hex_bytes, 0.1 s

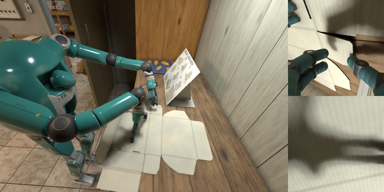R -18 590 450, 0 100 1, 35 -1 94, 126, tips 0 -88 137, 12 85 140, -12 84 140. L 86 555 624, 25 79 -57, 34 48 81, 29, tips 0 26 147, 12 -20 147, -12 -20 147. Base. Camera 599, 1 62 78, 100 -2 0

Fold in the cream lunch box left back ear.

8008008008008008000008007F27FE8008008008008008007DD7B57CA800800800E298007E77F3800800800800800800800800800
